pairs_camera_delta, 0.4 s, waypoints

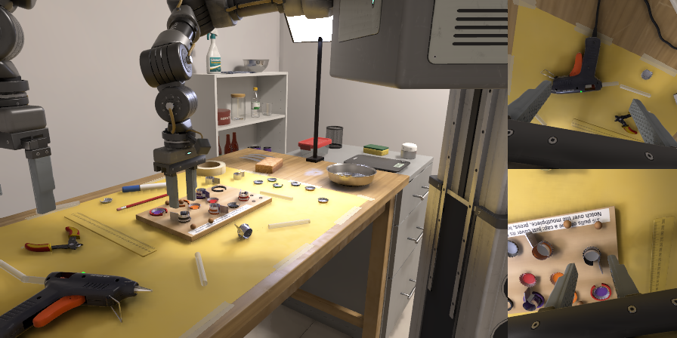R -157 65 812, 0 96 28, -55 24 -80, 44. L -320 36 497, 0 96 28, -89 -13 45, 110. Base. Camera 357, 0 -96 -28

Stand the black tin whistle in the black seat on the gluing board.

R: position x=+0 y=+32 z=+11 | L: position x=+0 y=+0 z=+0 | base forward=+0 left=+0 turn_left=+0.0
